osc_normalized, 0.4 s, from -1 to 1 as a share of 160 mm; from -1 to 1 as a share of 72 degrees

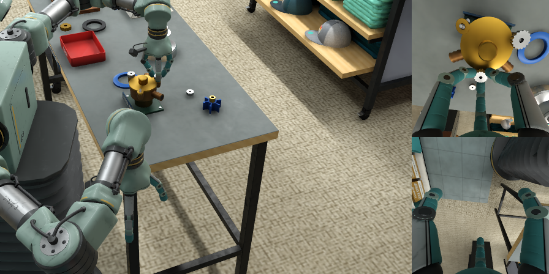R 386 -235 190, 0 0 -100, 0 100 0, 142, tips 0 -82 147, 71 41 147, -71 41 147. L 421 436 107, 0 0 -100, -91 42 0, 20, tips 0 19 147, 15 -8 146, -16 -8 147. Base. Camera 478 -1132 1162, 6 76 -64, 100 -3 5

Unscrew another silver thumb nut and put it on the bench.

[0.000, -0.002, -0.001, 0.000, 0.000, 0.000, -1.00, 0.000, 0.000, 0.000, 0.000, 0.000, 0.000, 0.000, 0.000, 0.000, 0.002, 0.001, 0.023, 0.003, -0.005, -0.600, 0.63, 0.000, 0.037, 0.008, 0.038, -0.016, 0.011, -0.042, -0.027, 0.010, 0.000, 0.000, 0.000]
